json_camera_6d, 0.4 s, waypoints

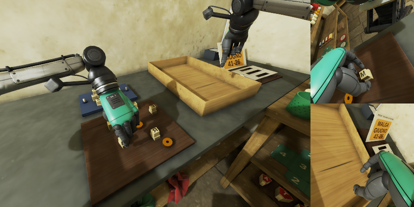R 289 -177 512, 4 81 58, 44 -53 72, 20, tips 16 22 124, 15 71 126, 7 43 74, -10 41 66, -22 39 60. L -98 100 353, 2 81 59, -64 -44 63, 20, tips 15 -23 125, 15 -72 126, 6 -44 74, -10 -40 66, -21 -39 60. Base. Head 3 14. Camera 326, -2 -81 -59
{"right": {"position": [0.289, -0.177, 0.512], "rotation": [-0.897, -0.230, 0.379, 0.442, -0.532, 0.722], "gripper": 0.020, "thumb": [0.016, 0.022, 0.124], "index": [0.015, 0.071, 0.126], "middle": [0.007, 0.043, 0.074], "ring": [-0.010, 0.041, 0.066], "little": [-0.022, 0.039, 0.060]}, "left": {"position": [-0.098, 0.100, 0.353], "rotation": [-0.766, 0.388, -0.513, -0.643, -0.440, 0.627], "gripper": 0.020, "thumb": [0.015, -0.023, 0.125], "index": [0.015, -0.072, 0.126], "middle": [0.006, -0.044, 0.074], "ring": [-0.010, -0.040, 0.066], "little": [-0.021, -0.039, 0.060]}, "base": [0.000, 0.000, 0.000], "head": [0.050, 0.248]}

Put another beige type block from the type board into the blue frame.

{"right": {"position": [0.289, -0.177, 0.512], "rotation": [-0.896, -0.230, 0.379, 0.442, -0.532, 0.722], "gripper": 0.020, "thumb": [0.016, 0.022, 0.124], "index": [0.015, 0.071, 0.126], "middle": [0.007, 0.043, 0.074], "ring": [-0.010, 0.041, 0.066], "little": [-0.021, 0.039, 0.060]}, "left": {"position": [-0.098, 0.100, 0.353], "rotation": [-0.766, 0.389, -0.512, -0.643, -0.440, 0.627], "gripper": 0.011, "thumb": [0.015, -0.029, 0.125], "index": [0.015, -0.064, 0.126], "middle": [0.006, -0.044, 0.074], "ring": [-0.010, -0.040, 0.066], "little": [-0.021, -0.039, 0.060]}, "base": [0.000, 0.000, 0.000], "head": [0.049, 0.248]}
